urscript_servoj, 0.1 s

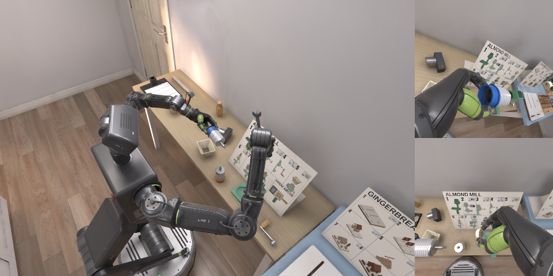R joints 97 52 -54 92 89 -102 74, 497 -235 374, -12 54 -83, 89 -32 -33, 10, tips 15 29 124, 15 64 125, 6 45 62, -10 43 55, -22 42 51. L joints 75 50 -64 119 80 -47 107, 463 18 281, -13 -94 -33, -92 -1 39, 45, tips 15 -15 124, 24 -76 125, 6 -74 125, -10 -43 56, -22 -42 51. Torso joints 356. Base. Camera -35 -654 1166, 38 54 -75, 81 -58 0
servoj([1.6962, 0.9006, -0.9493, 1.5976, 1.5613, -1.7721, 1.2881]) # right
rq_move(227) # right
set_thumb([0.015, 0.029, 0.124]) # right
set_index([0.015, 0.064, 0.125]) # right
set_middle([0.006, 0.045, 0.062]) # right
set_ring([-0.010, 0.043, 0.055]) # right
set_little([-0.022, 0.042, 0.051]) # right
servoj([1.3145, 0.8804, -1.1160, 2.0703, 1.3966, -0.8255, 1.8659]) # left
rq_move(135) # left
set_thumb([0.015, -0.015, 0.124]) # left
set_index([0.024, -0.076, 0.125]) # left
set_middle([0.006, -0.074, 0.125]) # left
set_ring([-0.010, -0.043, 0.056]) # left
set_little([-0.022, -0.042, 0.051]) # left
set_torso([0.356])
set_base([0.000, 0.000, 0.0000])

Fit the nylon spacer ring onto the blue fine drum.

servoj([1.5895, 1.0576, -0.8503, 1.5480, 1.7022, -1.7427, 1.2278]) # right
rq_move(255) # right
set_thumb([0.017, 0.050, 0.117]) # right
set_index([0.019, 0.043, 0.117]) # right
set_middle([0.006, 0.045, 0.063]) # right
set_ring([-0.010, 0.043, 0.056]) # right
servoj([1.2752, 0.7706, -1.1686, 2.0030, 1.3237, -0.8108, 1.9303]) # left
rq_move(174) # left
set_thumb([0.019, -0.049, 0.115]) # left
set_index([0.022, -0.058, 0.121]) # left
set_middle([0.006, -0.060, 0.120]) # left
set_ring([-0.011, -0.042, 0.056]) # left
set_little([-0.021, -0.041, 0.051]) # left
set_torso([0.359])
set_base([0.000, 0.000, -0.0001])
